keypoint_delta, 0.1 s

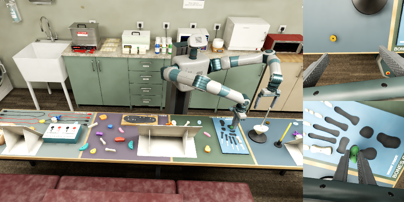R 658 1111 1129, 0 100 0, -10 0 100, 19. L 912 1013 1255, 0 100 0, -99 0 -10, 128. Base. Camera 1178, 1 61 79, 100 -2 0

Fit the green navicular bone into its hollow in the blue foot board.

R507503500500500517504501479 L499500500500500500500499500 B500500500
